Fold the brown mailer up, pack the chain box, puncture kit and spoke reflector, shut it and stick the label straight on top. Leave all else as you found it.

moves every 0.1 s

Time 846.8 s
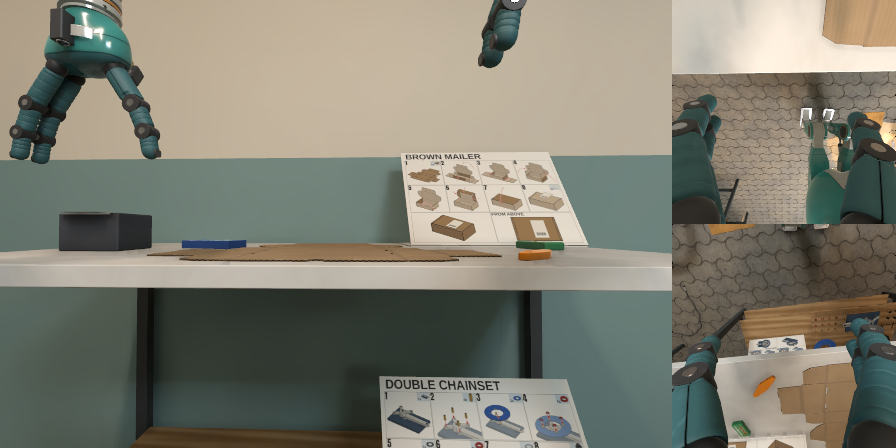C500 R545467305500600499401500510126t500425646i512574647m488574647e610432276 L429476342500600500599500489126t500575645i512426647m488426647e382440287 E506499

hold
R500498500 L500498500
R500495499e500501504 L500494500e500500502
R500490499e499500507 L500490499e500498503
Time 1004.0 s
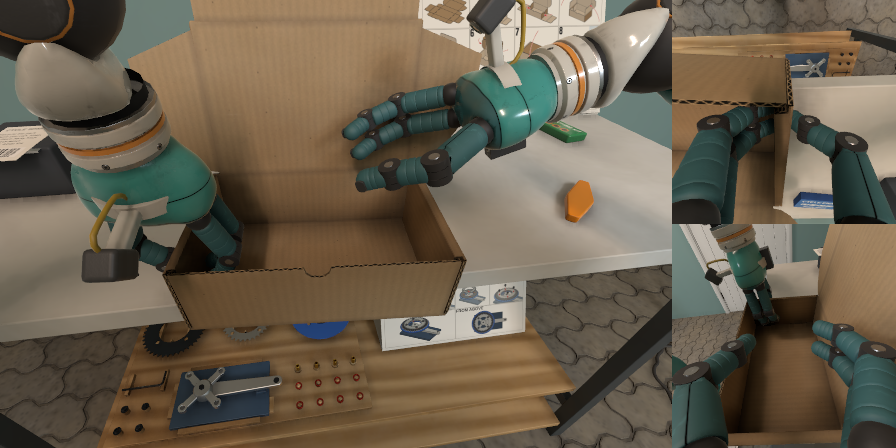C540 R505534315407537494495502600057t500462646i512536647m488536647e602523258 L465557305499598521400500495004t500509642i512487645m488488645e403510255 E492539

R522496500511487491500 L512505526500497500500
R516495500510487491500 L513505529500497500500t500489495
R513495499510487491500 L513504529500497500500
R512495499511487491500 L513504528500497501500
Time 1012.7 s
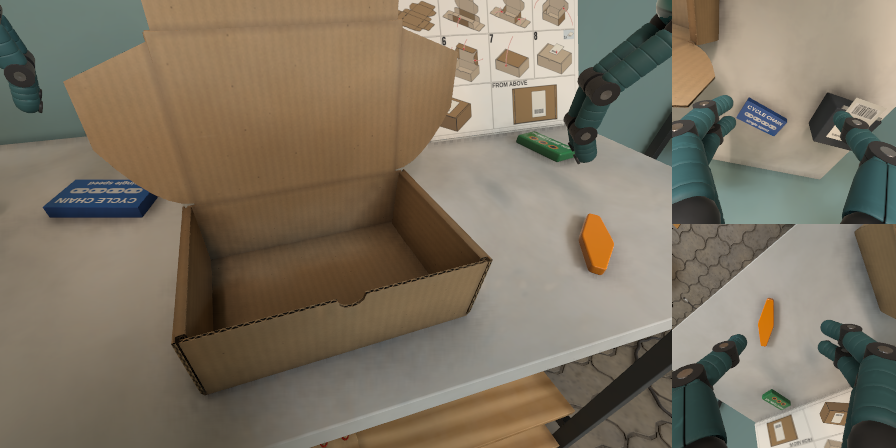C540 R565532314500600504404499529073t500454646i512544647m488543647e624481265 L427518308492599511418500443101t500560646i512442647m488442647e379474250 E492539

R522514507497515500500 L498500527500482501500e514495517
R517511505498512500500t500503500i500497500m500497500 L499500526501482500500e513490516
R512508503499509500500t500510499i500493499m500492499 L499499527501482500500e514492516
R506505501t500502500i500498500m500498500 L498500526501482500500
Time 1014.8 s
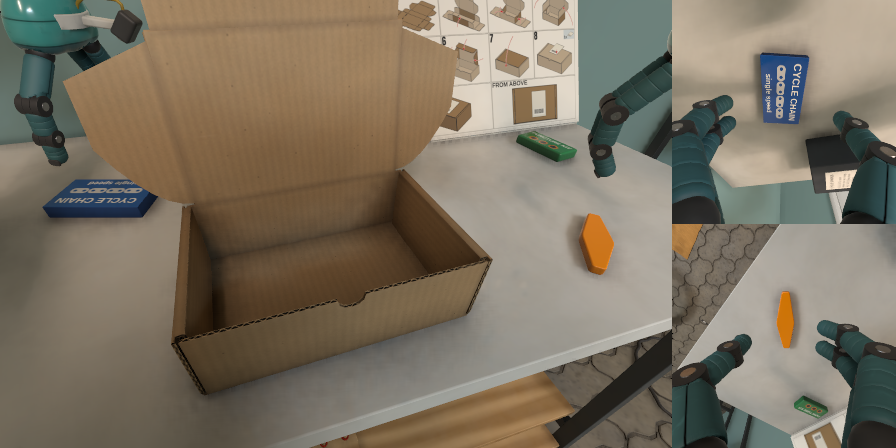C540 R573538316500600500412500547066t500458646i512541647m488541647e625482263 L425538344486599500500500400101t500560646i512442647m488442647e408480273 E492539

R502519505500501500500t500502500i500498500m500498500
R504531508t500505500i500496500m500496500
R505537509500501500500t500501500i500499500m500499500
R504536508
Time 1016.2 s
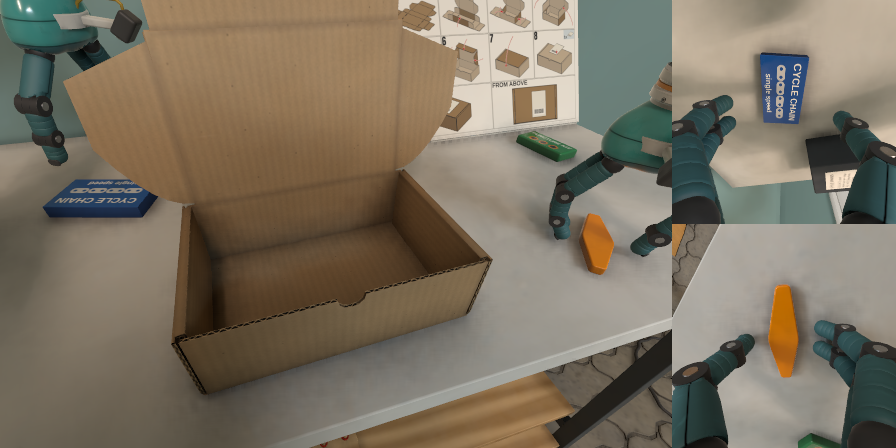C540 R575562320500600500412500548060t500461646i512538647m488538647e621493262 L425538344486599500500500400101t500560646i512442647m488442647e408480273 E492539

R500502500
R500502500
hold
R500501500t500505500i500495500m500495500
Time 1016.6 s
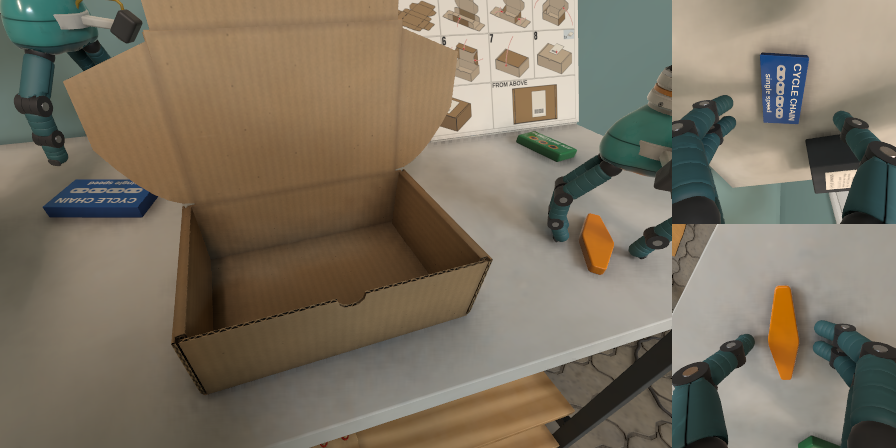C540 R575563320500600500412500548060t500461646i512538647m488538647e621494262 L425538344486599500500500400101t500560646i512442647m488442647e408480273 E492539

hold
Rt500505500i500495500m500495500
Rt500505500i500495500m500495500
Rt500505500i500495500m500495500
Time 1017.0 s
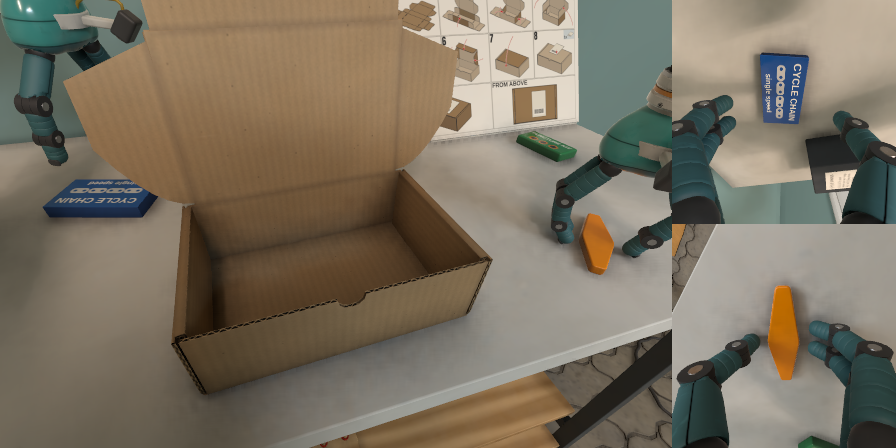C540 R575563320500600500412500548047t500468646i512532647m488532647e621494262 L425538344486599500500500400101t500560646i512442647m488442647e408480273 E492539

Rt500505500i500495500m500495500
Rt500506500i500495500m500494500
Rt500506500i500494500m500494500
Rt500506500i500494500m500494500
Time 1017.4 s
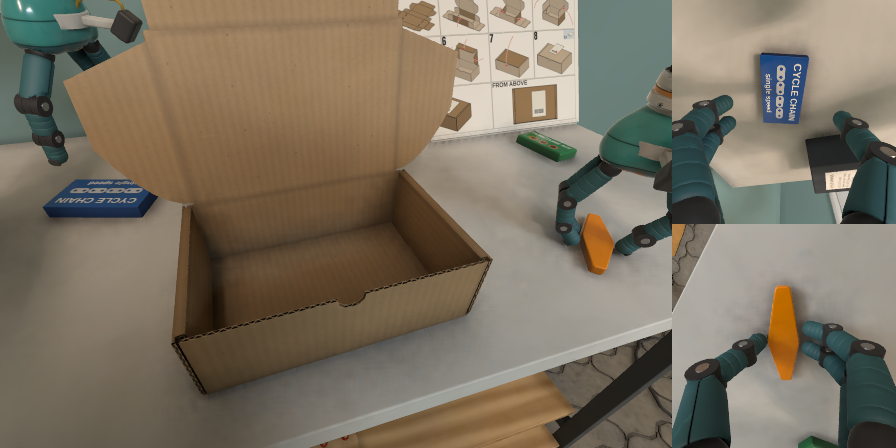C540 R575563320500600500412500548035t500474646i512527647m488526647e621494262 L425538344486599500500500400101t500560646i512442647m488442647e408480273 E492539

Rt500506500i500494500m500494500
Rt500506500i500494500m500494500
R500501500t500501500i500494500m500499500
Rt500505498i500496499m500496499
R500502500t500511496i500493497m500492497
Rt500515494i500491496m500489496
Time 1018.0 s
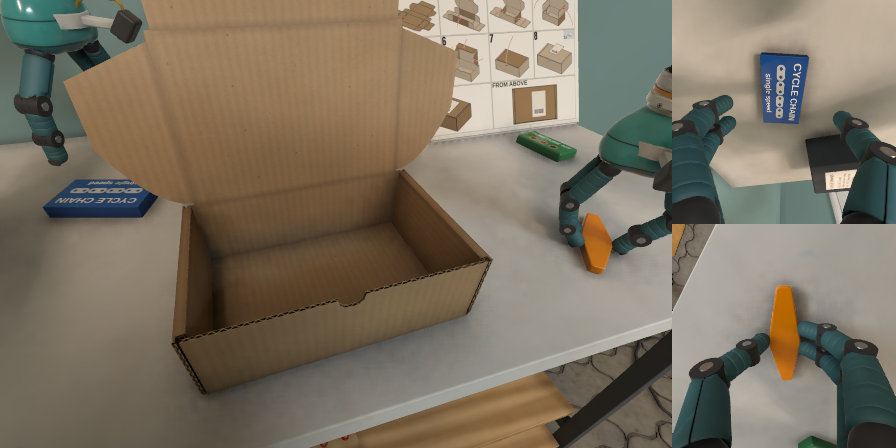C540 R575563320500600500412500548028t500477646i512521647m488522647e621494262 L425538344486599500500500400101t500560646i512442647m488442647e408480273 E492539

hold
Rt500514495i500490497m500489497
R500501500 L500500500
hold
hold
R500502500
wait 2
L496509501t500498500m500501500
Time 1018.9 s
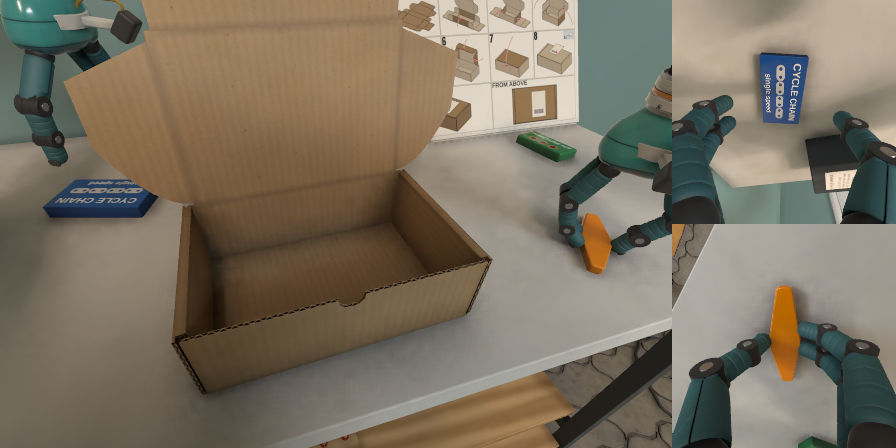C540 R575563320500600500412500548026t500478645i512521646m488522647e621494262 L425539344486599501500500400101t500560646i512442647m488442647e408480273 E492539

L492519501t500493500i500503500m500504500
L488529502t500498500i500500499m500501500
L487533503t500494501i500504501m500504501
L489534502t500501500i500501500m500501500
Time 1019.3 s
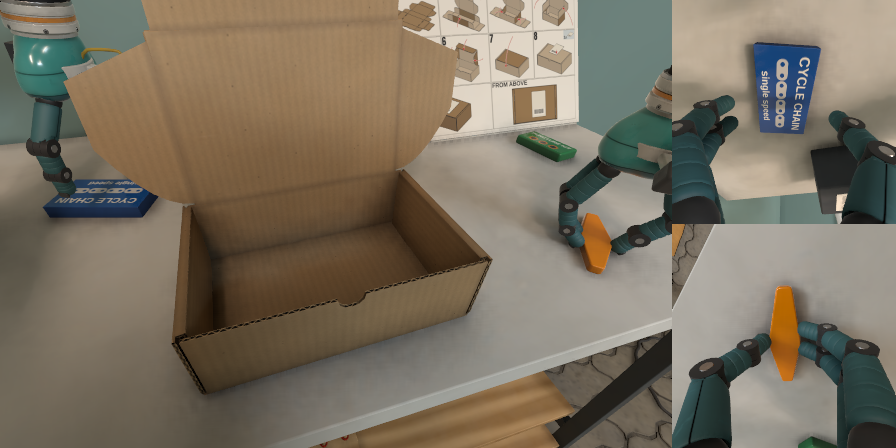C540 R575563320500600500412500548026t500478645i512521646m488522647e621494262 L421550345486599500500500400094t500555646i512443647m488444647e410485272 E492539

L494530501t500498500i500503500m500504500
L498525501t500493500i500507500m500507500
L499517501t500502500i500500499m500499500
L500509500i500498500
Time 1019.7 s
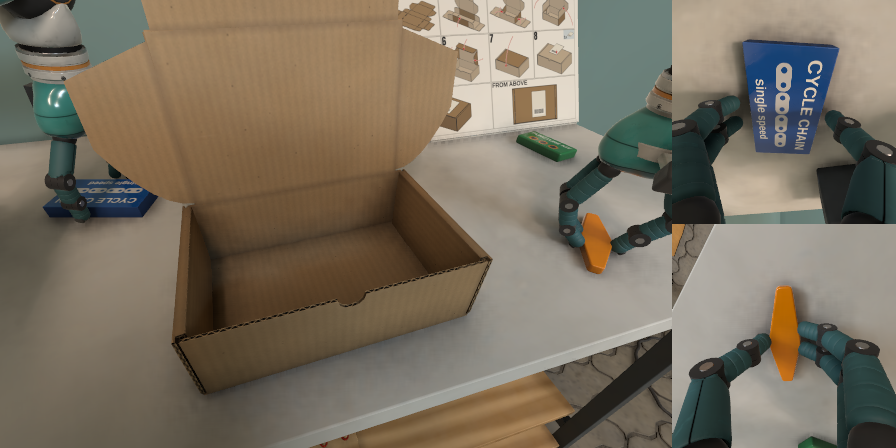C540 R575563320500600500412500548026t500478645i512521646m488522647e621494262 L419561345486599500500500400088t500553646i512448647m488448647e413490272 E492539

hold
Lt500502499i500498500
Lt500495500i500504500m500503500
Lt500493500
Li500504500m500504500
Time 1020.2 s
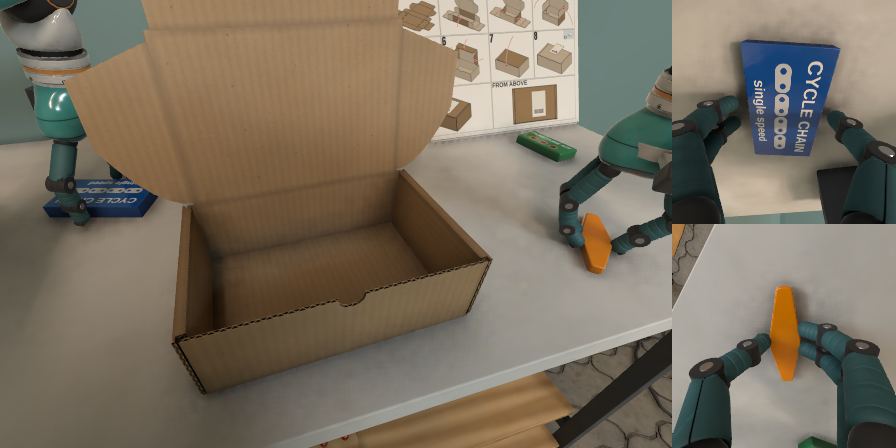C540 R575563320500600500412500548026t500478645i512521646m488522647e621494262 L419561345486599500500500400087t500552646i512448647m488448647e413490272 E492539

Lt500498500i500505500m500504500
Lm500504500
Lt500499500i500505500m500504500
Lt500498500i500505500m500504500
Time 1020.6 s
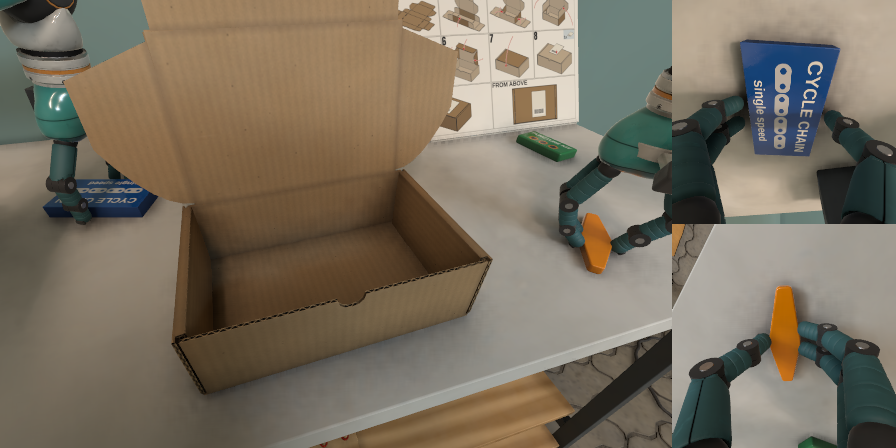C540 R575563320500600500412500548026t500478645i512521646m488522647e621494262 L419561345486599500500500400081t500550646i512452647m488451647e413490272 E492539

Lt500497500i500505500m500504500
Lt500497500i500505500m500504500
Lt500497500i500505500m500504500
Lt500497500i500505500m500504500
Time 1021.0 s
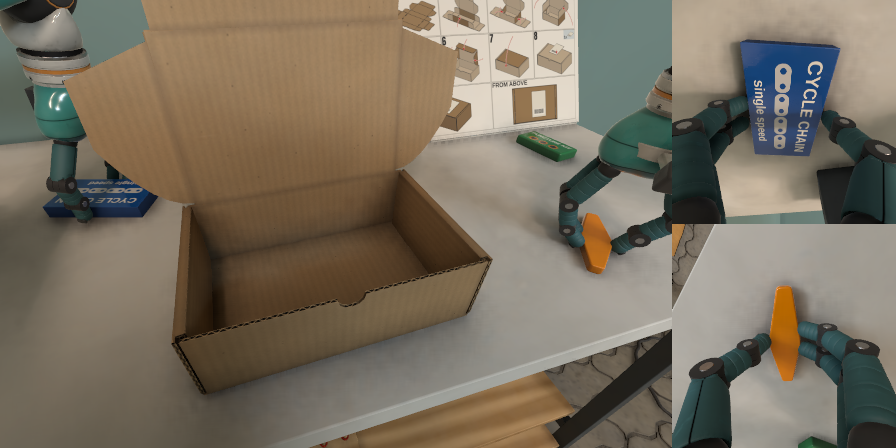C540 R575563320500600500412500548026t500478645i512521646m488522647e621494262 L419561345486599500500500400073t500547646i512458647m488456647e413490272 E492539

Lt500497500i500505500m500504500
Lt500497500i500500499m500505500
Lt500496500i500499500m500505500
Lt500500499i500501500m500500499
Lt500495499i500506500m500504499
Lt500490499i500510499m500508499
Lt500486499i500511499m500511499
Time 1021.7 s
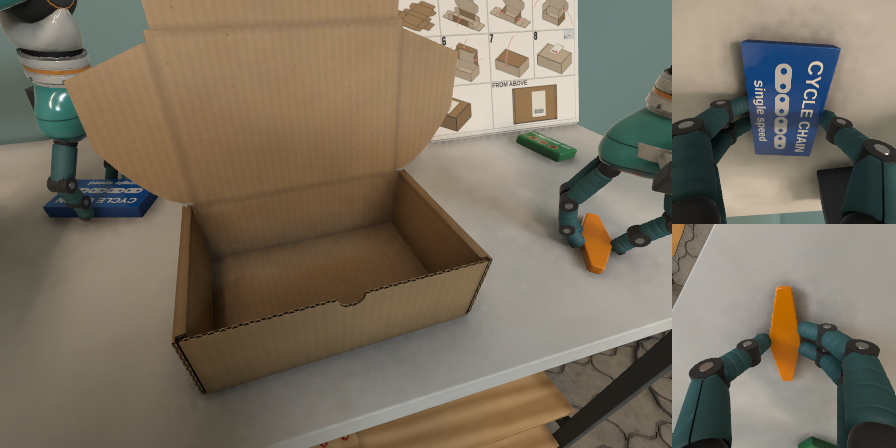C540 R575563320500600500412500548026t500478645i512521646m488522647e621494262 L419561345486599500500500400065t500543645i512461647m488461647e413490272 E492539

hold
Lt500486499i500512499m500512499
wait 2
L500488501t500486498e497490501
L500474500e491484501
L499457500500501500500e485480499
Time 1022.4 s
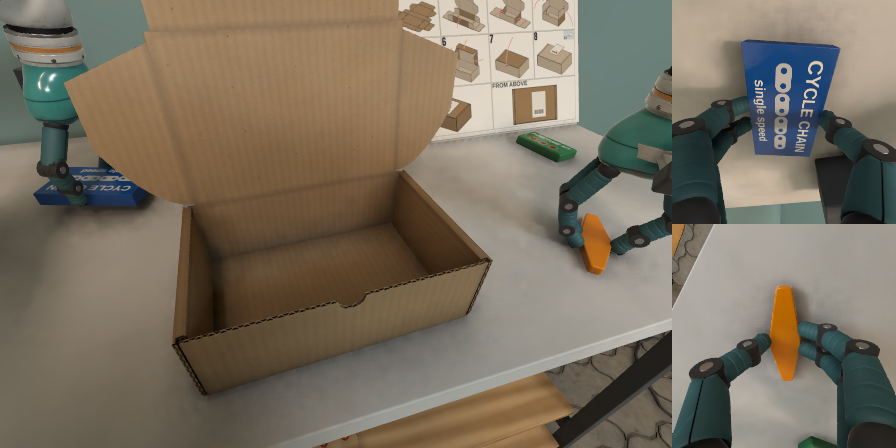C540 R575563320500600500412500548026t500478645i512521646m488522647e621494262 L419554345486599501499500400065t500543645i512461647m488461647e411487272 E492539

L500451495499503500500e480480497
L498452486500509500500e471481490
L495459477500515500500e464485483
L493470472499518500500e464489479
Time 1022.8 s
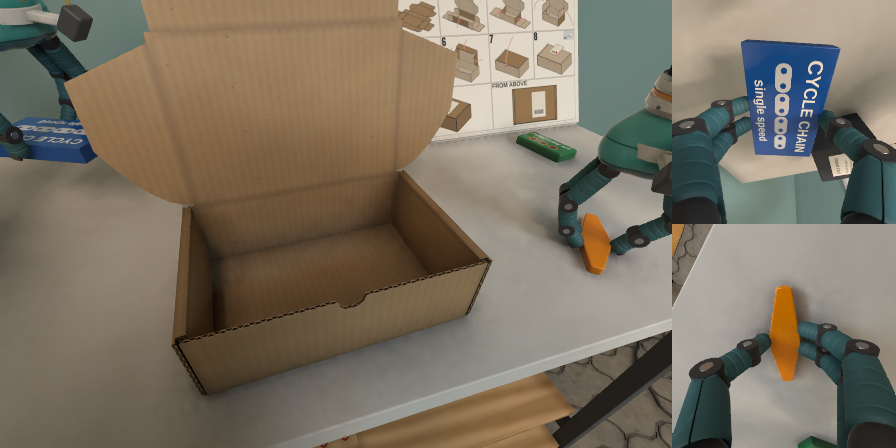C540 R575563320500600501412500548026t500479645i512521646m488522647e621494262 L417535338486599503483501401065t500543645i512461647m488461647e399479268 E492539

L494481469499519499500e467493478
L496486467499519499500e468494475
L498487462499519500500
L503490456499518500500
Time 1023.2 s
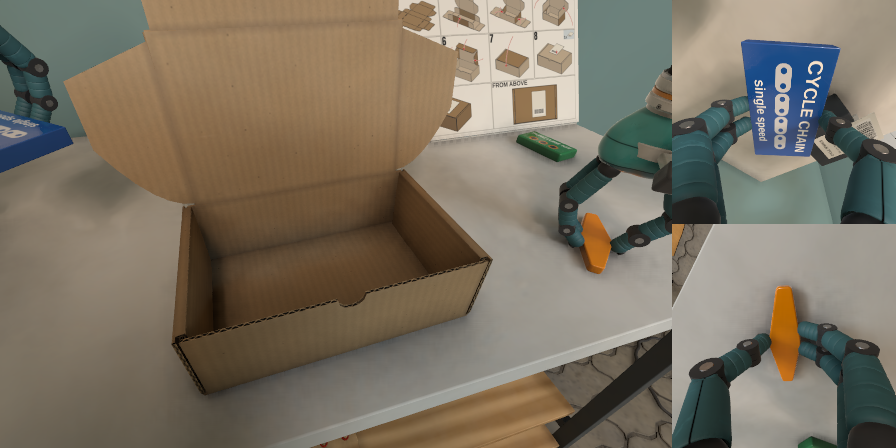C540 R575563320500600501412500548026t500479645i512521646m488522647e621494262 L416529322487599507457500410065t500543645i512461647m488461647e385476257 E492539

L507490451499517500500
L512493448499514499500
L516496448499511499500
L518497448499510500500
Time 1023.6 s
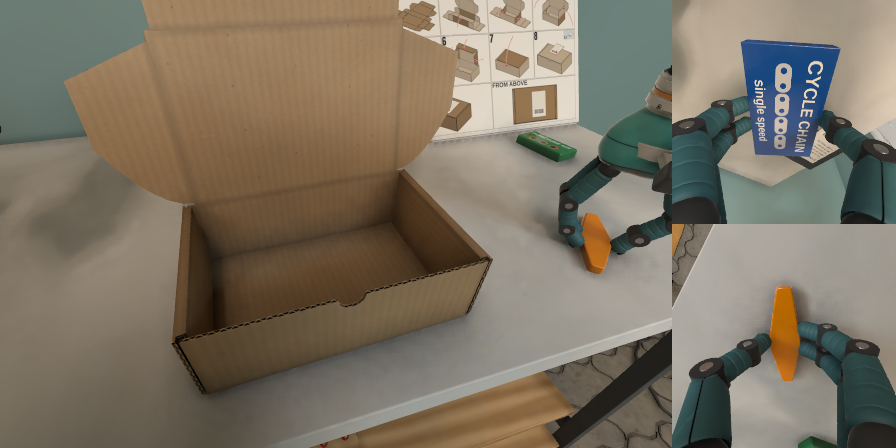C540 R575563320500600501412500548026t500479645i512521646m488522647e621494262 L421526300489599509439501421065t500543645i512461647m488461647e374474244 E492539

L518498449499510500500
L518498449499510499500
L520498450499510499500
L527499456499511500500e499498498
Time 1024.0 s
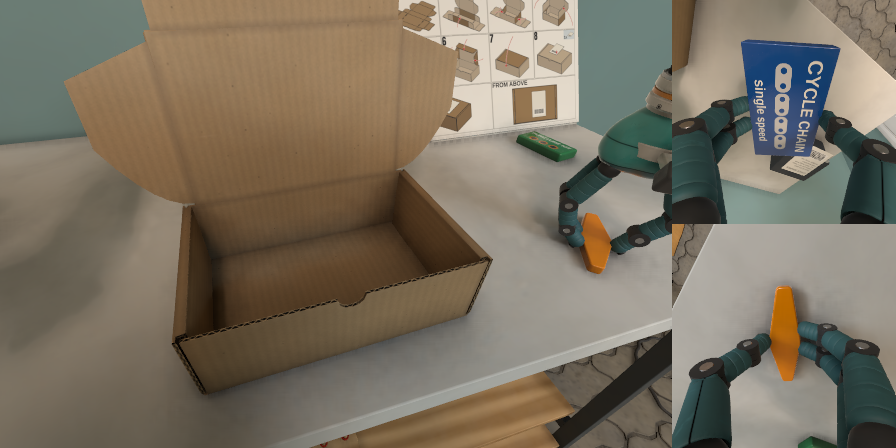C540 R575563320500600501412500548026t500479645i512521646m488522647e621494262 L429526278490599511428500431065t500543645i512461647m488461647e370472236 E492539

L536501466499512500500e509506515
L544504489499512499500e522516535
L548507510499511499500e533521547
L549507524499510500500e539512549
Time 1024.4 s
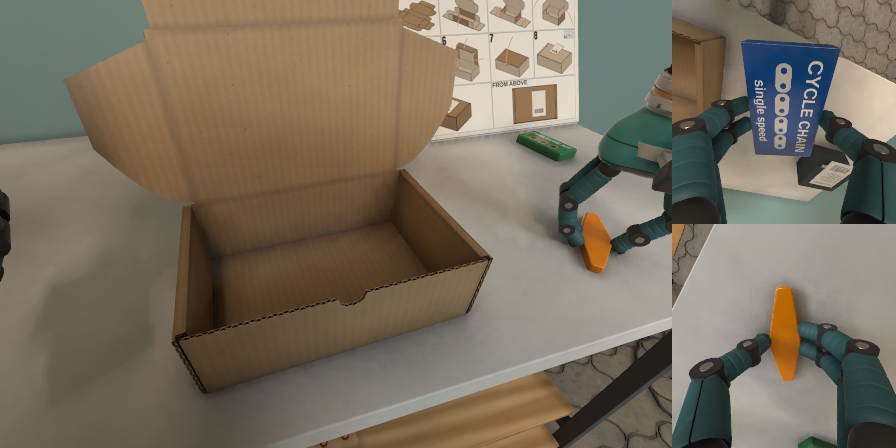C540 R575563320500600500412500548026t500479645i512521646m488522647e621494263 L448528275492599512417500445065t500543645i512461647m488461647e378478248 E492539

L548506529500509500500e541501544
L546507529500509500500e540501537
L546508529500509499500
L546507530500509499500
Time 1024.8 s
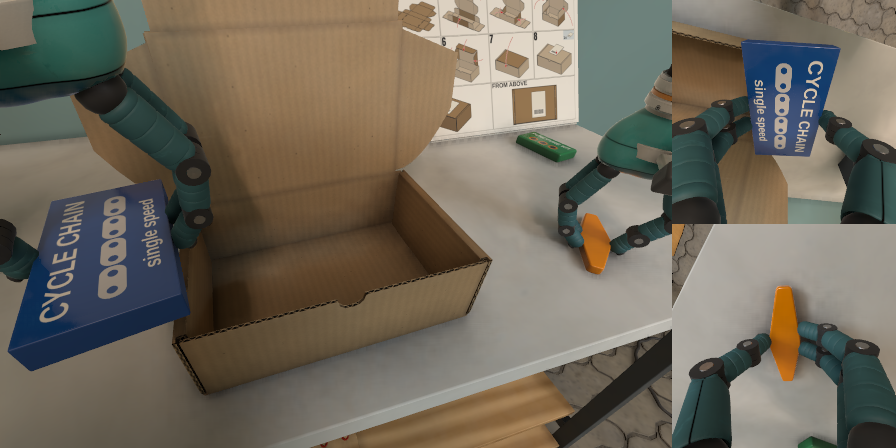C540 R575563320500600501412500548026t500479645i512521646m488522647e621494262 L465531286493599512411500455065t500543645i512461647m488461647e396480265 E492539

L546508530500509499500
L543513528501509500500
L539520527501508500500
L525533522501505500500
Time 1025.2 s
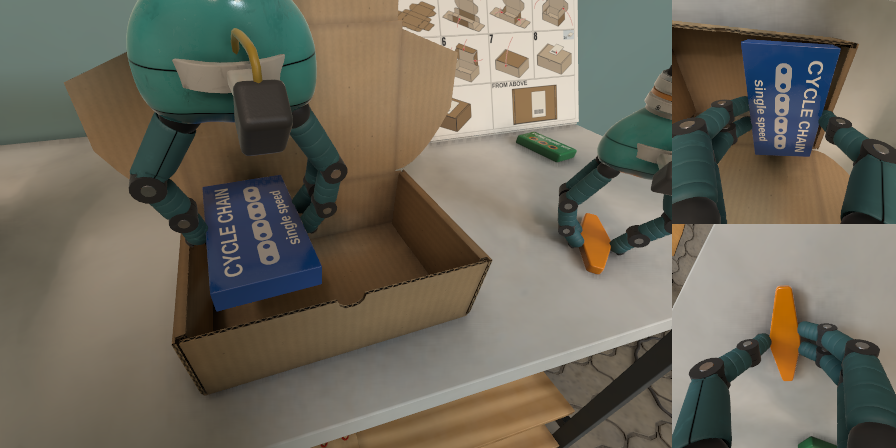C540 R575563320500600501412500548026t500479645i512521646m488522647e621494262 L486539300495599513406499467065t500543645i512461647m488461647e414483274 E492539

L510544515500503499500
L501545509500501499500
L498539507
L498529504e501519493
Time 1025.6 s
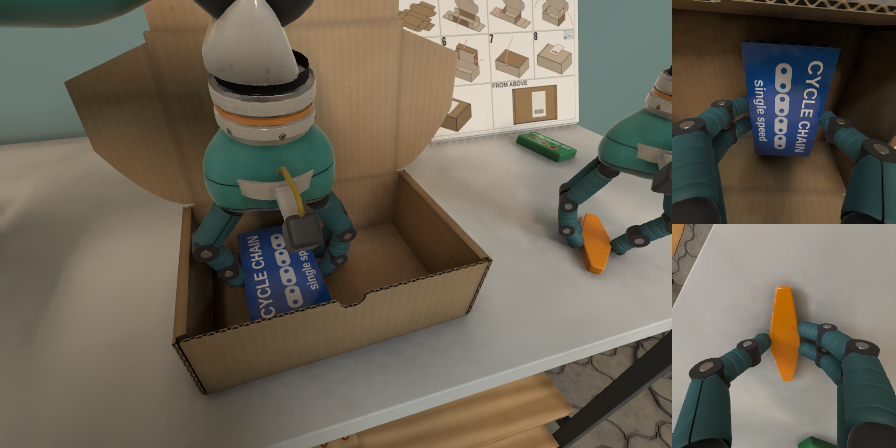C540 R575563320500600501412500548026t500479645i512521646m488522647e621494262 L487557304495599513405499468065t500543645i512461647m488461647e418492273 E492539

L498520503
L499510501
hold
L500502500
hold
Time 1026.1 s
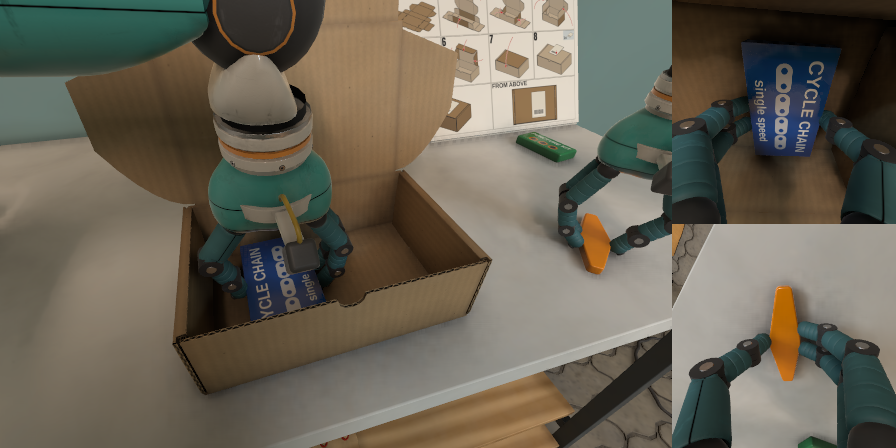C540 R575563320500600501412500548026t500479645i512521646m488522647e621494262 L486560304496599513405500468065t500543645i512461647m488461647e418496272 E492539

L500499500500500500500
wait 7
Li500511498m500510499
L500500500t500493500i500505500m500505500
Lt500501500i500499500m500499500
Lt500502500i500498500m500498500
Rt500513496m500488496 Lt500503500i500497500m500497500
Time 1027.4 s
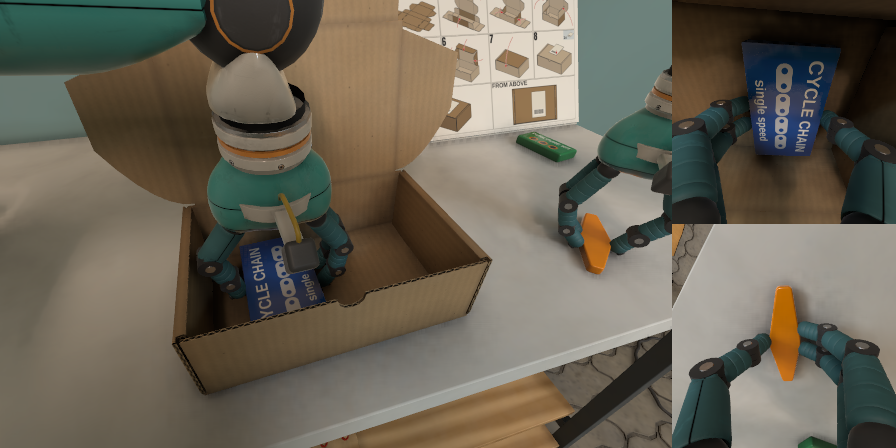C540 R575563320500600501412500548026t500479645i512521646m488522647e621494262 L486560304496599513405501468069t500545645i512459647m488459647e418496272 E492539

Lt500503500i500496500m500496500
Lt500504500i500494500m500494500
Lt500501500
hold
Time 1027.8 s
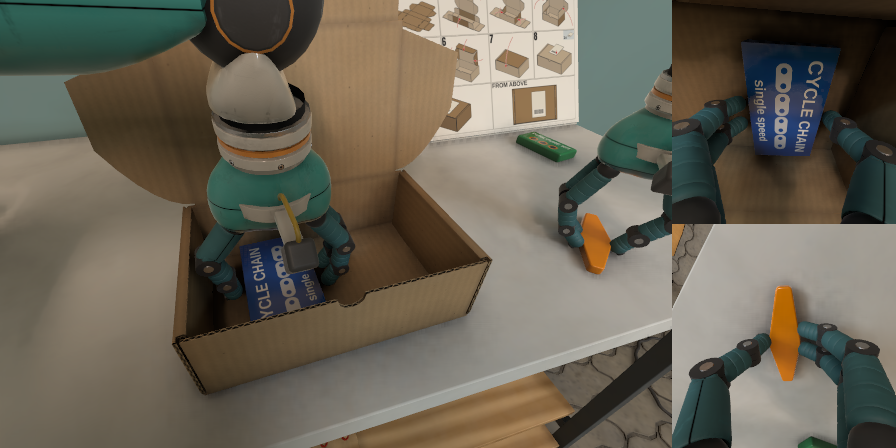C540 R575563320500600500412500548026t500478645i512521646m488522646e621494262 L486560304496599513405500468077t500549646i512454647m488454647e418496272 E492539

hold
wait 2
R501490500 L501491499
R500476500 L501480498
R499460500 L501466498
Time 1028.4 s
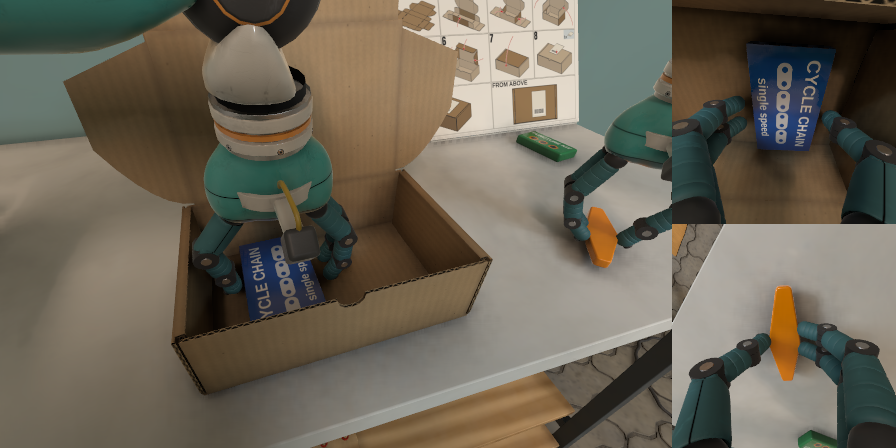C540 R575558320500600500412500548026t500478645i512521646m488522646e622492263 L487556304496599513405500469077t500548646i512453647m488453647e417494272 E492539

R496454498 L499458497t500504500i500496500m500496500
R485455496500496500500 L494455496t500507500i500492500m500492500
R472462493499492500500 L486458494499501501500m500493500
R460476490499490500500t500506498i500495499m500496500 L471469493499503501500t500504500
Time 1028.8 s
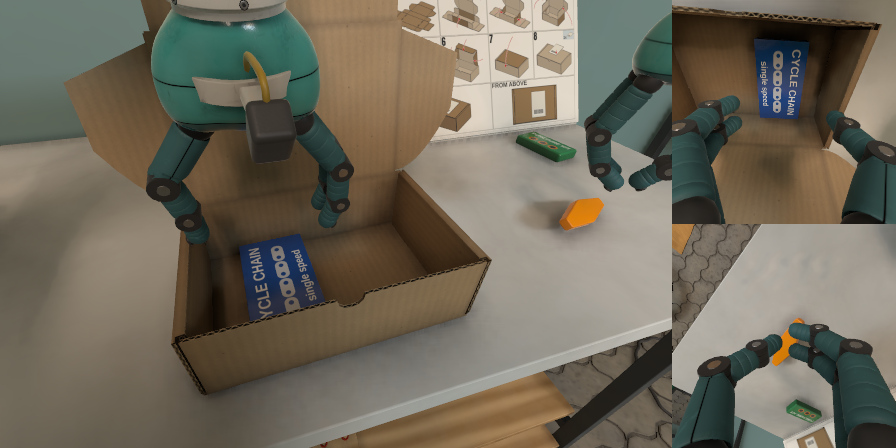C540 R571542319500600501410500544005t500490642i512513644m488512643e622485266 L485540302496599514405500469087t500553646i512448647m488448647e414485274 E492539

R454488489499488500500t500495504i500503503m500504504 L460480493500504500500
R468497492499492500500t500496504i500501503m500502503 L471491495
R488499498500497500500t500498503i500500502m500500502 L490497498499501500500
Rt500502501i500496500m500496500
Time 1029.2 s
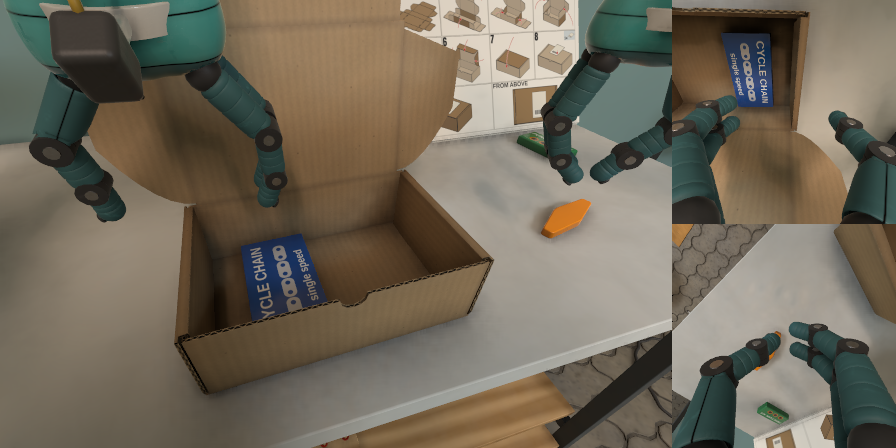C540 R556537315501600500405500532008t500488645i512513646m488513646e616487272 L473532300497599513404500473092t500555646i512446647m488446647e404482270 E492539

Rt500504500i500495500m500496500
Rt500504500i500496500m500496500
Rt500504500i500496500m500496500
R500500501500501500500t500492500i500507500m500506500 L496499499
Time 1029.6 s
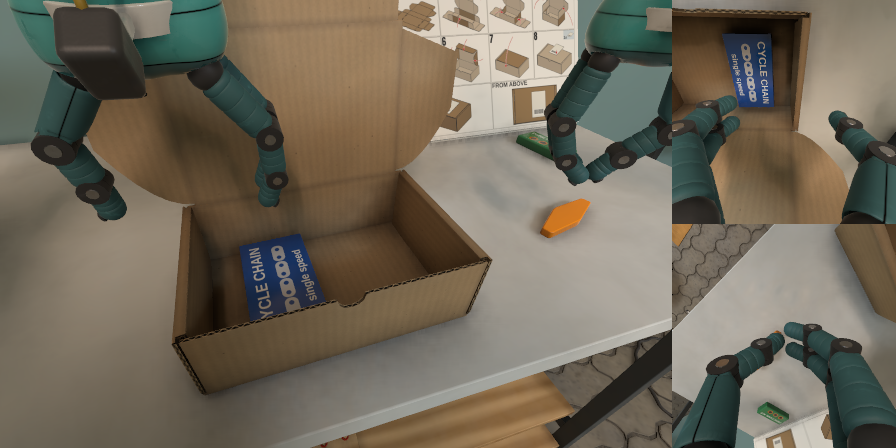C540 R556537316500600500405500532000t500493645i512508646m488508646e616487272 L473532300496599513404500473092t500555646i512446647m488446647e404482270 E492539

R503500503500503500500t500482500i500516500m500516500 L486496497500501500500
R506500505500506500500t500476500i500522500m500522500 L473493495500503500500
R508500508500510500500t500473500i500525500m500525500 L460489493500504500500
R509501510500513500500i500520500m500520500 L453487491500504500500
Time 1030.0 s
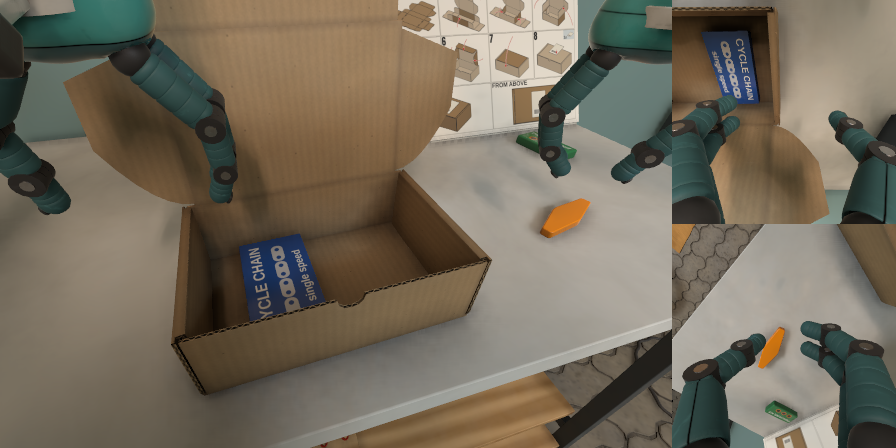C540 R558537318500600500409500540043t500469646i512528647m488528647e616487271 L462529298497599514403500476092t500555646i512446647m488446647e394479264 E492539

R511501512500514500500 L449486490500505500500
R512501512500514500500 L448486490499505500500
R512500512500515500500 L450486491499504500500
R512501512500515500500 L454487491500504500500
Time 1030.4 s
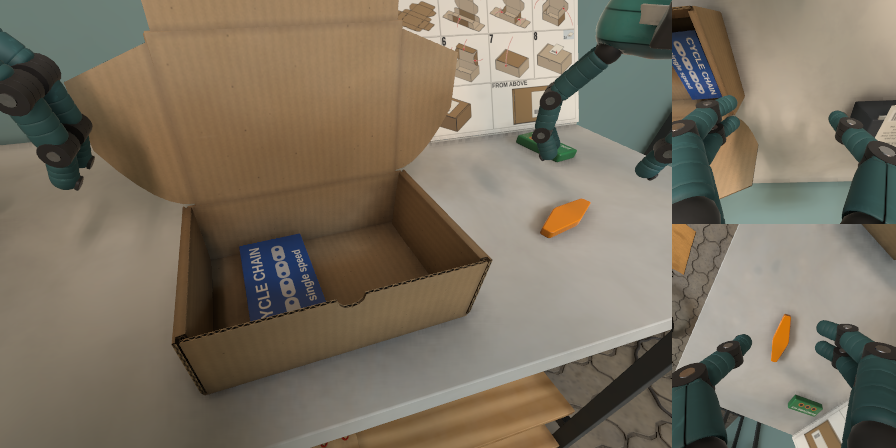C540 R563537323500600500420500559065t500458645i512540646m488540646e616486271 L440523294498599514401500483092t500555646i512446647m488446647e377472248 E492539

R511501513500514500500 L465490494500503500500
R511501513501514500500 L477494496
R510500511501513500500 L490498498
R509500509500511500500 L497500499
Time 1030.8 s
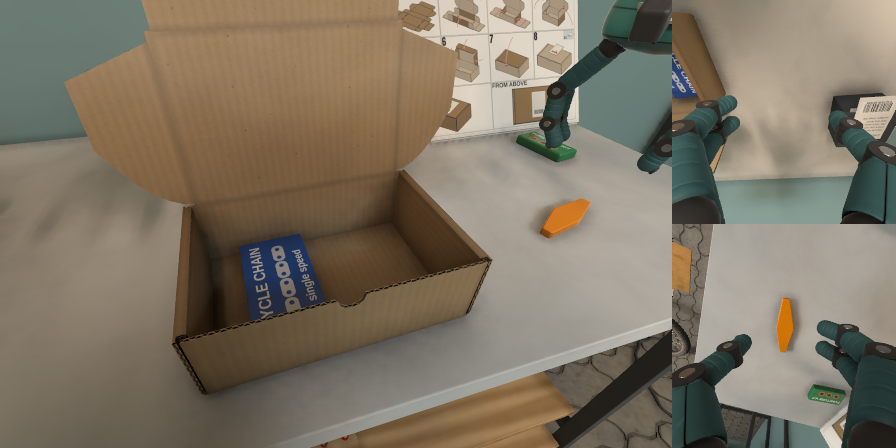C540 R568537328500600500434500575066t500458645i512541646m488541646e616486272 L429520292498599514401500486092t500555646i512446647m488446647e371468239 E492539

R507500507500508500500
R504500505500506500500
R502500502 L500500500500501500500
hold
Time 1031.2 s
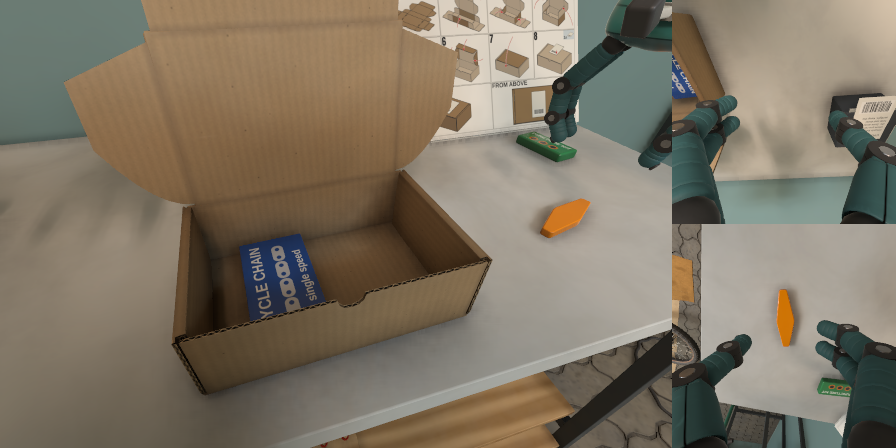C540 R570537330500600500441500580066t500458645i512541646m488541646e616486272 L429520292498599514401500486092t500555646i512446647m488446647e371467239 E492539

L500500500500500500500
hold
R501503501t500501500i500499500m500499500
R502512502t500505500i500496500m500496500
R504522504500499500500t500501500i500499500m500499500
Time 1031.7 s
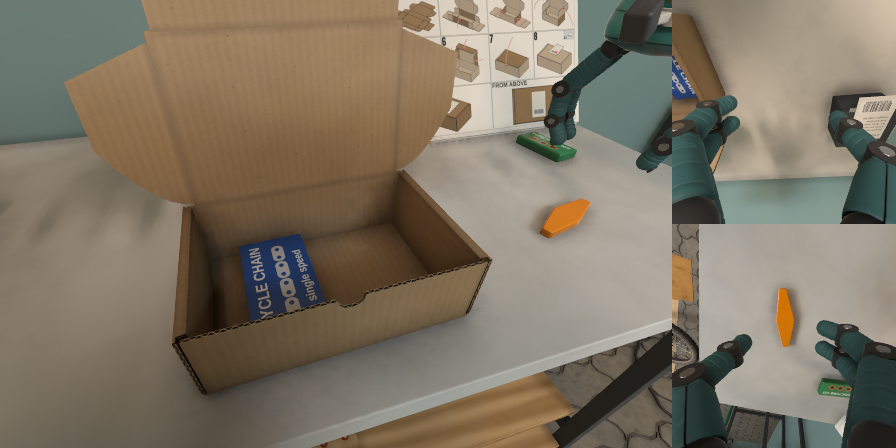C540 R570538331500600500440500580065t500458645i512540646m488540646e616487272 L429520292498599514401500486092t500555646i512446647m488446647e371467239 E492539

R507532506t500506500i500495500m500495500
R507537506500499500500t500500501i500500501m500500501
R505536504t500499500i500501500m500500501
R503531503t500498500i500501500m500501500
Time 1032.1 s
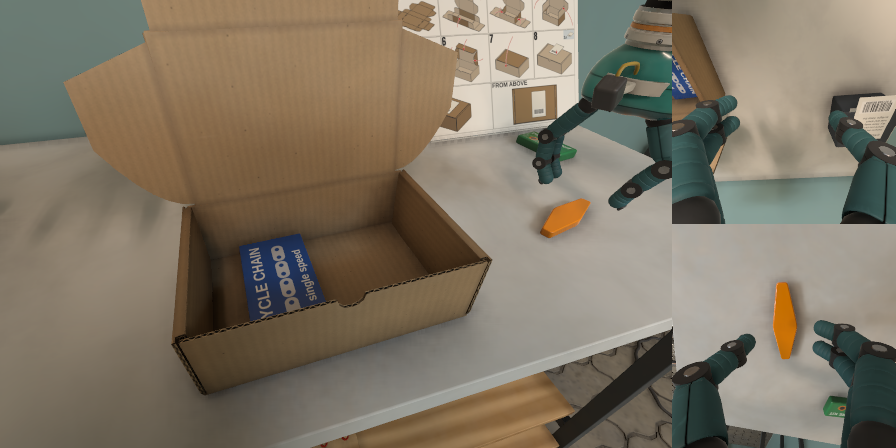C540 R573554333500600499439500580060t500461646i512538647m488538647e614493271 L429520292498599514401500486092t500555646i512446647m488446647e370467239 E492539

R501524502
R501517500
R500508500
R500502500
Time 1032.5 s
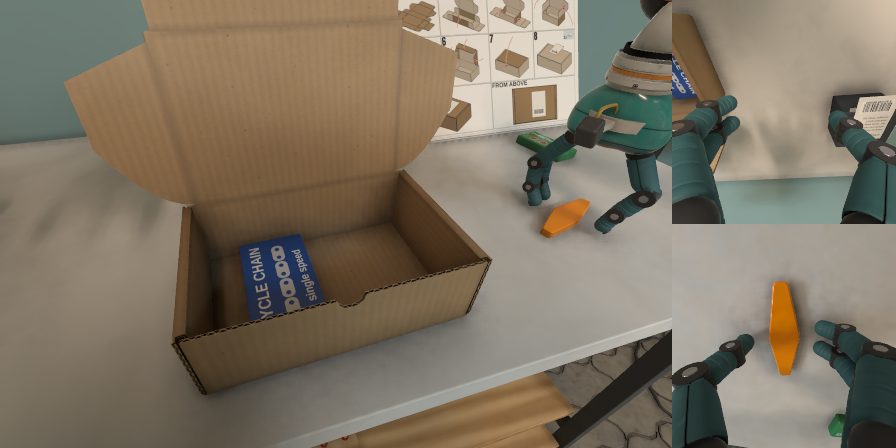C540 R573562333500600500439500580061t500461646i512538647m488538647e613497270 L429520292498599514401500486092t500555646i512446647m488446647e370467239 E492539

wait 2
R500500500
hold
R500501500
hold
R500502500
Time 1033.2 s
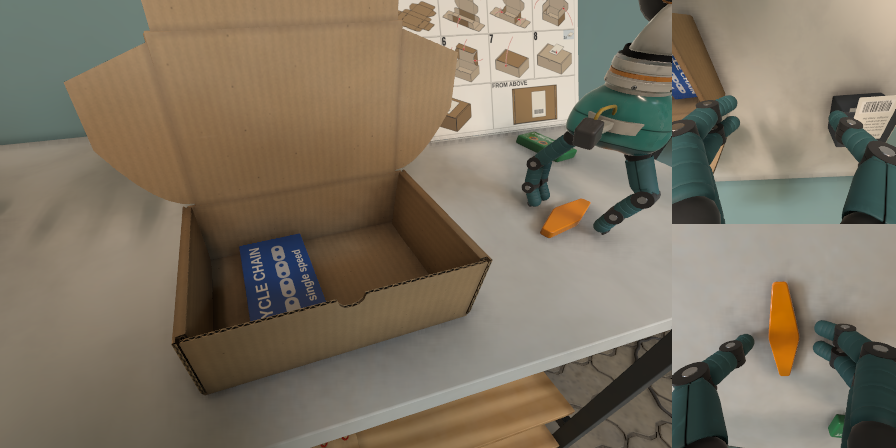C540 R573562333500600500439500580061t500461646i512538647m488538647e613497270 L429520292498599514401500486092t500555646i512446647m488446647e371467239 E492539

R500502500
R500502500
R500502500t500502500i500498500m500498500
Rt500505500i500495500m500495500
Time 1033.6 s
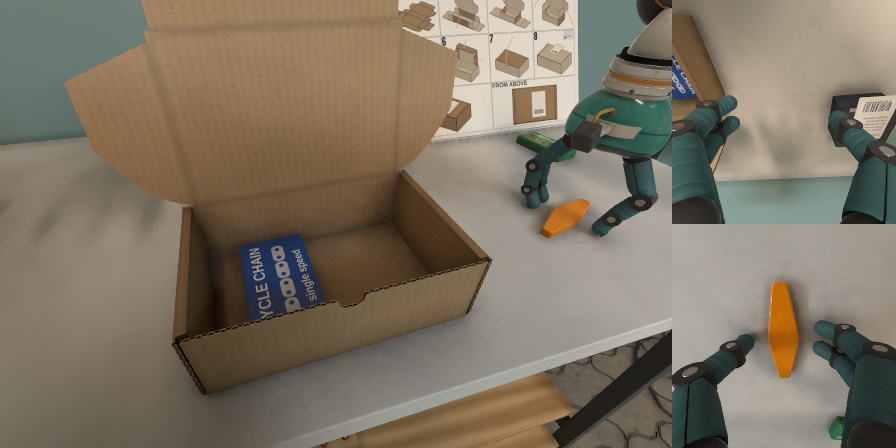C540 R573563333500600500440500580060t500461646i512538647m488538647e612497270 L429520292498599514401500486092t500555646i512446647m488446647e370467239 E492539

Rt500505500i500495500
Rt500505500i500495500m500495500
Rt500505500i500495500m500495500
Rt500505500i500495500m500495500
